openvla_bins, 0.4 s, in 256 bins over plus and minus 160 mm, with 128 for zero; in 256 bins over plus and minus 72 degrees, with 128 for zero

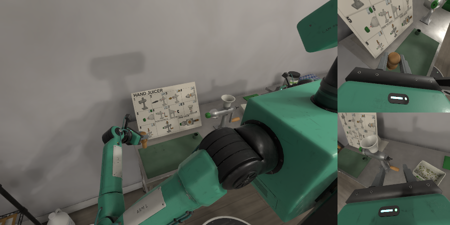R 533 -83 1008, -65 17 74, 59 -50 63, 52. L -133 120 939, 51 8 85, 78 38 -50, 32. Base. Camera 796, -1 -80 -60

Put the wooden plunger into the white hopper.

128 128 128 128 128 128 120 198 84 126 128 131 130 46 128 128 128
